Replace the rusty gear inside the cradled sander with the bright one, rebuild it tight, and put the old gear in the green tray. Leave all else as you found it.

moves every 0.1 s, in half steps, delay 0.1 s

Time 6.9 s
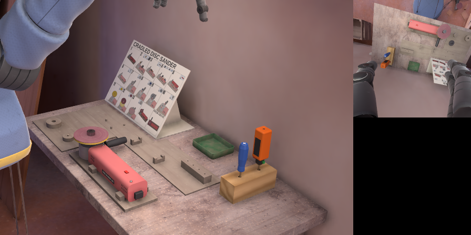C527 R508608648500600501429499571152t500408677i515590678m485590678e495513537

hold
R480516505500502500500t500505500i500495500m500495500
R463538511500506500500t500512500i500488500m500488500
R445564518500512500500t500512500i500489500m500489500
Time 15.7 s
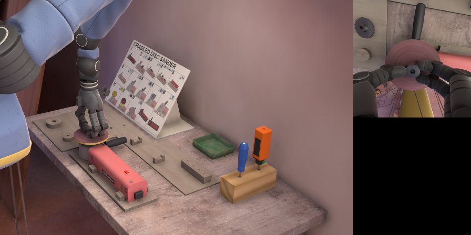C527 R434732673500600500577500436019t500477658i515519661m485519661e487556644

R496496502500402500500i500492497
R496496500500402500500i500492496m500496498e476482508
R496496500500402500500i500492496
R496496500498402500500t500503499i500491496m500496498e477484510
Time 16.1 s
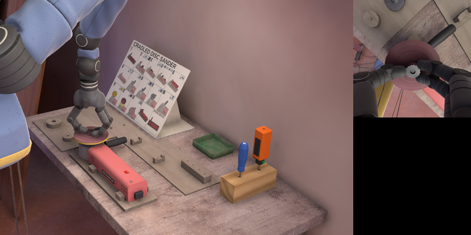C527 R434732672500600500600500504019t500477658i515519661m485519661e481552645

R496496500498402500500e475484510
R494496500500402500500i500491496m500495498e475484510
R494496500500420502500t500495499i500501496m500505498
R494496500500458502500t500494500i500502496m500506498e508504497
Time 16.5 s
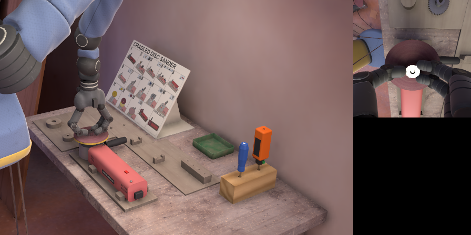C527 R434732672500600500576500565020t500476658i515518661m485519660e476549647

R494496500500490500500t500494500i500504496m500507498e525514490
Rt500499501i500504498m500505499e531520488
R498500498500520500500i500505502m500502501
R498498500500556500500e547538483
